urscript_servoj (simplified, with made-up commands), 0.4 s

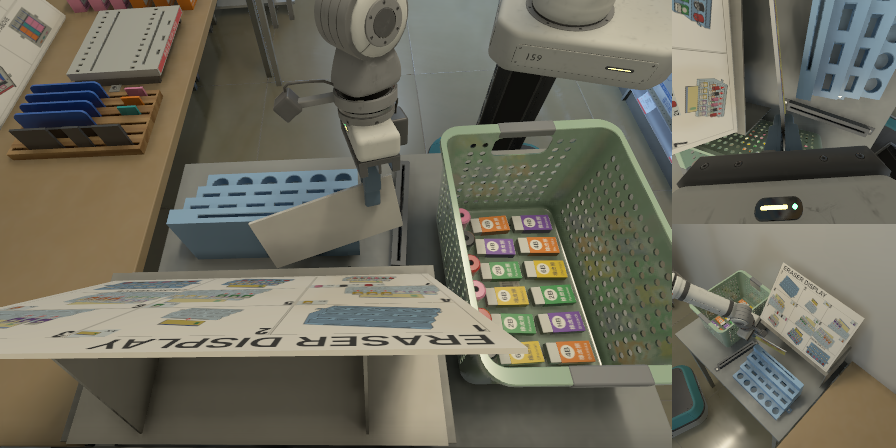R joints 27 38 88 18 47 21, 646 -244 993, 24 12 -96, -83 -50 -27, 3. Torso joints 528. Camera 931 -164 1427, -45 -22 -86, -32 94 -7
servoj([0.4721, 0.6569, 1.5339, 0.3060, 0.8121, 0.3631])
rq_move(248)
set_torso([0.528])

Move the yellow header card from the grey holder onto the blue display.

servoj([0.4666, 0.7344, 1.2716, -0.0247, 0.9736, 0.7371])
rq_move(255)
